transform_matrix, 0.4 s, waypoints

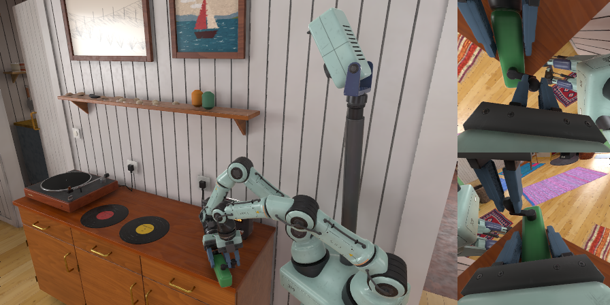R 217 -343 45, 29 85 -45, 95 -32 0, 54. L 203 -271 85, -13 12 -98, -86 48 18, 24. Camera 780 480 863, -56 -76 -32, -80 59 0
right matrix: 0.141 0.946 0.292 0.217 0.425 -0.325 0.845 -0.343 0.894 0.005 -0.448 0.045; gripper: 0.054
left matrix: -0.498 -0.857 -0.133 0.203 -0.866 0.484 0.124 -0.271 -0.042 0.177 -0.983 0.085; gripper: 0.024

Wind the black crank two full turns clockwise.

right matrix: 0.137 0.951 0.278 0.216 0.429 -0.310 0.849 -0.344 0.893 0.003 -0.450 0.042; gripper: 0.044
left matrix: -0.998 0.038 0.055 0.244 0.047 0.984 0.170 -0.260 -0.048 0.172 -0.984 0.085; gripper: 0.000
